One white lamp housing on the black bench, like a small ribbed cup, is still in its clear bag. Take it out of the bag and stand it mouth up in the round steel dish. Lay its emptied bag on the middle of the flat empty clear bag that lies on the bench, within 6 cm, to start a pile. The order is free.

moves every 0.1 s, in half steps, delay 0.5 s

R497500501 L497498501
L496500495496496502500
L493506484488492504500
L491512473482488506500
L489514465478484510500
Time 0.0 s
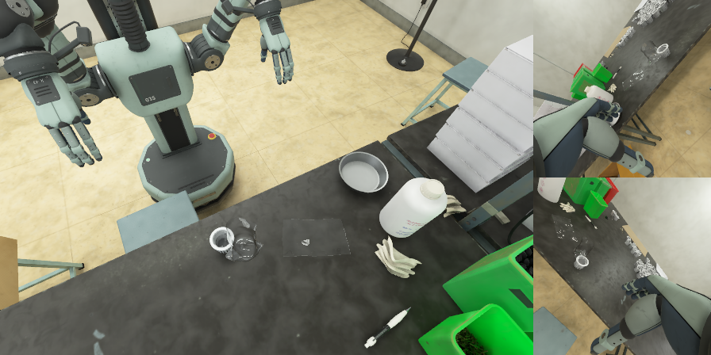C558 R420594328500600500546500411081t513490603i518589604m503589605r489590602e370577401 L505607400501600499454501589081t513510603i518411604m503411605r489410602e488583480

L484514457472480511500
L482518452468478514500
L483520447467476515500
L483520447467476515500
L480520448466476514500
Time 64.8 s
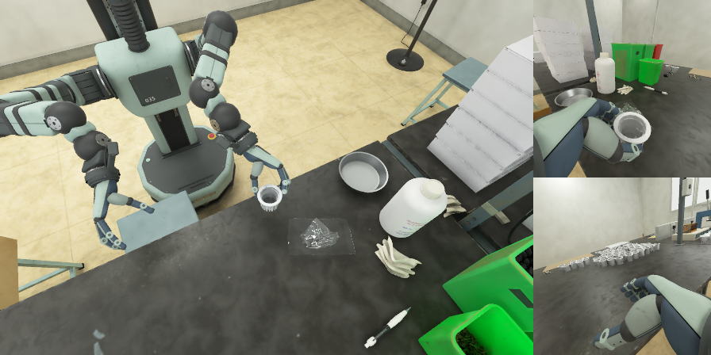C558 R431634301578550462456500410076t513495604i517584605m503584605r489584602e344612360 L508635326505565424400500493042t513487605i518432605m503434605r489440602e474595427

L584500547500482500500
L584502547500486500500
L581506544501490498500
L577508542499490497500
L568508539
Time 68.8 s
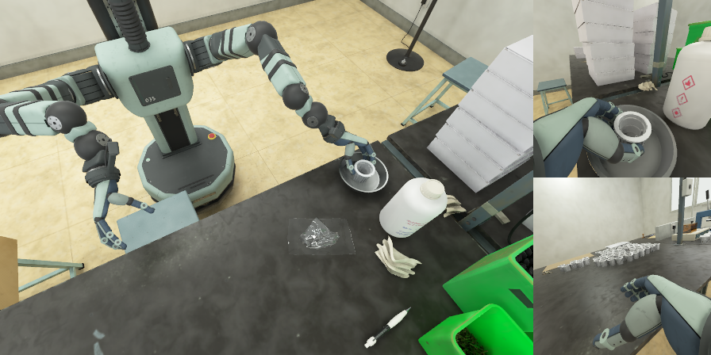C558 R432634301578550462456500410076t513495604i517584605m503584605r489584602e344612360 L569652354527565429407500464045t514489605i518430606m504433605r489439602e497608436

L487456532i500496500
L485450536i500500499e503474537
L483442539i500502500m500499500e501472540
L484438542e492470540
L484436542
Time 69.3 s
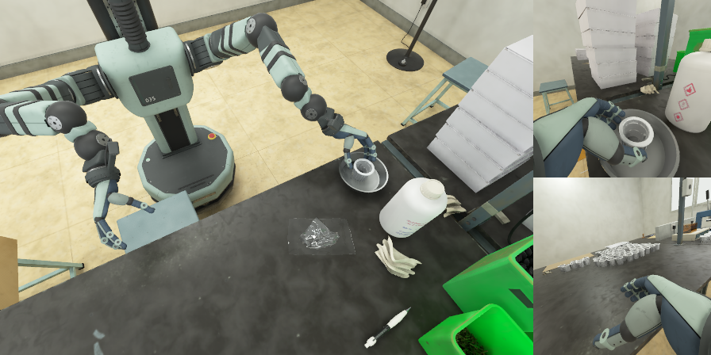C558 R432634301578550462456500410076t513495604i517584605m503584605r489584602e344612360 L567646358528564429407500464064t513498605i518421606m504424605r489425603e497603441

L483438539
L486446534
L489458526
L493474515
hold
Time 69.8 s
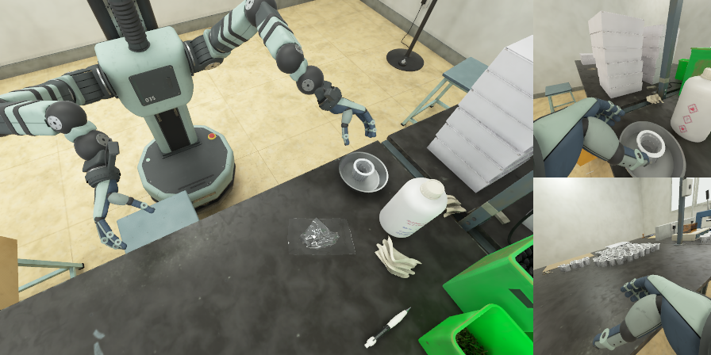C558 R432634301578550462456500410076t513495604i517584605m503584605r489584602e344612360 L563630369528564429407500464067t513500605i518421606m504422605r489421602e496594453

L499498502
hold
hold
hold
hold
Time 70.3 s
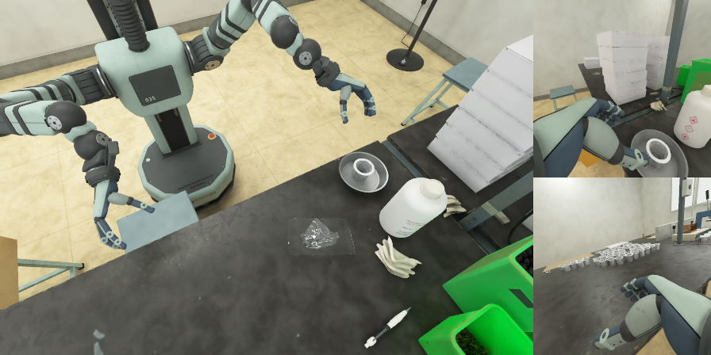C558 R432634301578550462456500410076t513495604i517584605m503584605r489584602e344612360 L561621374528564429407500464066t513500605i518421606m504422605r489421602e494590459

hold
hold
hold
hold
hold
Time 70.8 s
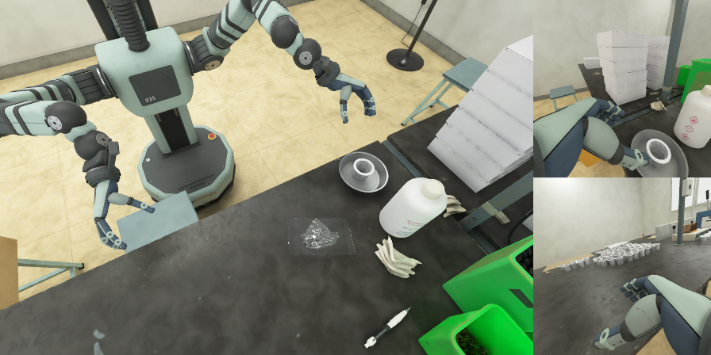C558 R432634301578550462456500410076t513495604i517584605m503584605r489584602e344612360 L561621374528564429407500464066t513500605i518421606m504422605r489421602e494590459

hold
hold
hold
hold
hold
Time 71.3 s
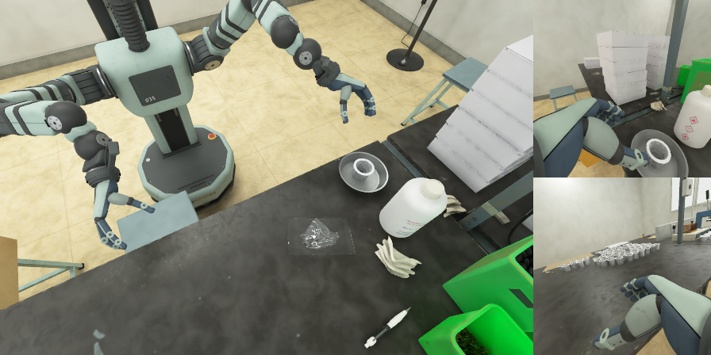C558 R432634301578550462456500410076t513495604i517584605m503584605r489584602e344612360 L561621374528564429407500464066t513500605i518421606m504422605r489421602e494590459

done
